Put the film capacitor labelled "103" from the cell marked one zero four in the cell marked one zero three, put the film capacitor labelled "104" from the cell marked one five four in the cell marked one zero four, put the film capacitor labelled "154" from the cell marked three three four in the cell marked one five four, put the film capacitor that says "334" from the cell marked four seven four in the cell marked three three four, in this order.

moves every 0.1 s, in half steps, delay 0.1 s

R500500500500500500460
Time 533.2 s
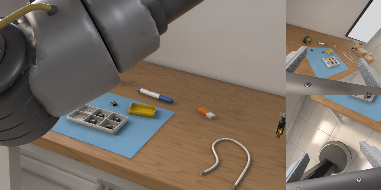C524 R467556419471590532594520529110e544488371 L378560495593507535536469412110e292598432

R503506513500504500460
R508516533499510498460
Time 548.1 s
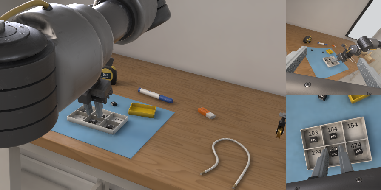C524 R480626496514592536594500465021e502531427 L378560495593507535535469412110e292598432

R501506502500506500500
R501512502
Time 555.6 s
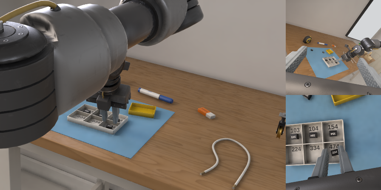C524 R492625489510592537597500475021e515529421 L378560495593507535535469412110e292598432

R502504500500498500500
R502508500500494500500
R502510500500492500500
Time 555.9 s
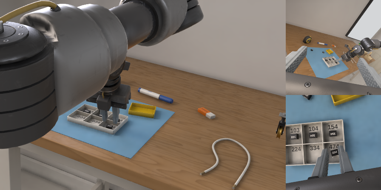C524 R492626489509592537597500475021e515529421 L378560495593507535536469412110e292598432

R500510500
R500510500
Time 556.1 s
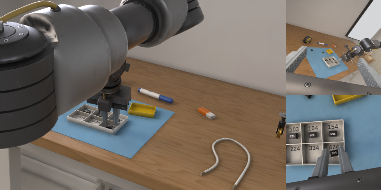C524 R492627490509592537598500478021e516530421 L378560495593507535536469412110e292598432

R500510500
R500510500
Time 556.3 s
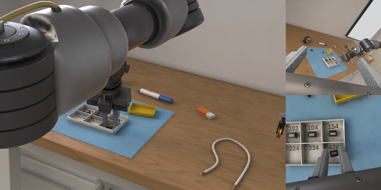C524 R492628490508592537598500479021e516530421 L378560495593507535536469412110e292598432

R500510500
R500508500
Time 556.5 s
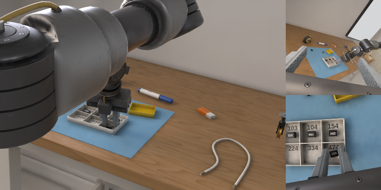C524 R492629490508592537598500479021e516531421 L378560495593507535536469412110e292598432

hold
hold
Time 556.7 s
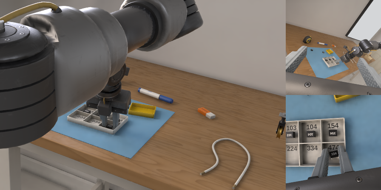C524 R492630490508592538598500479021e516532421 L378560495593507535536469412110e292598432

R500500498500500500493
hold
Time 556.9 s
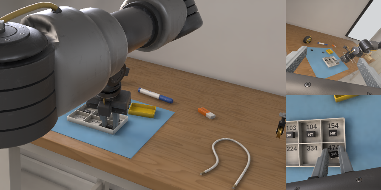C524 R492630490508592538598500479021e516532421 L378560495593507535536469412110e292598432

hold
hold
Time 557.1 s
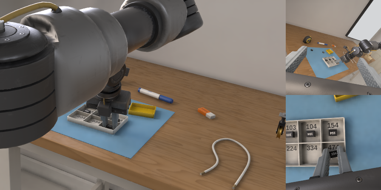C524 R492630489508592538598500479017e516532421 L378560495593507535536469412110e292598432

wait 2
R500480500
R500462500500502500500
R495452503500508500500
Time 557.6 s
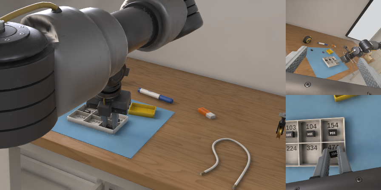C524 R492629489508592537598500479017e516531421 L378560495593507535536469412110e292598432

R484462504500512500500
R462482513500516500500
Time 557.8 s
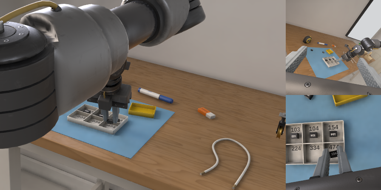C524 R492624490509592538597500477017e516528420 L378560495593507535535469412110e292598432

R443500521500518500500
R442518519498518500500
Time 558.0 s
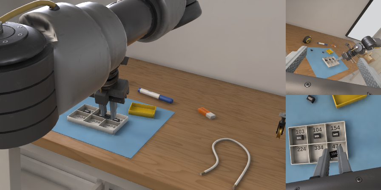C524 R489622491511592537596500472017e513527422 L378560495593507535536469412110e292598432

R459522515500516500500
R480518505500510500500
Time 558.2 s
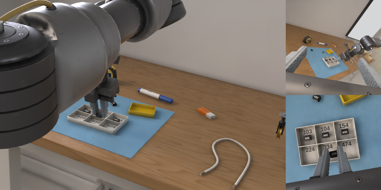C524 R483623493513592536594500466017e507529425 L378560495593507535536469412110e292598432

hold
hold
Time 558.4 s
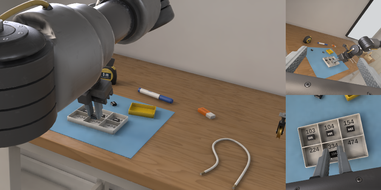C524 R480625494514592535593500462017e503531427 L378560495593507535536469412110e292598432

R500500500
hold
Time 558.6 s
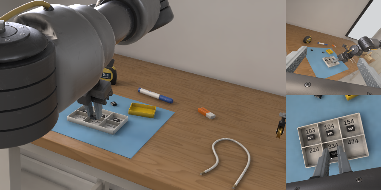C524 R480625493514592535592500462017e503531427 L378560495593507535536469412110e292598432

R498506500
R500514498
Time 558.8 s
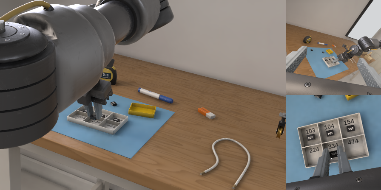C524 R480625494514592535592500462017e503531427 L378560495593507535536469412110e292598432

R502520499
R502520500
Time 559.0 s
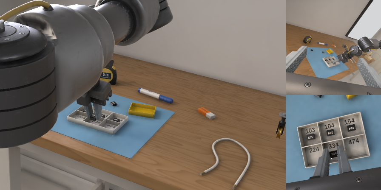C524 R480627493514592535592500462017e503532427 L378560495593507535535469412110e292598432

R500516500
hold
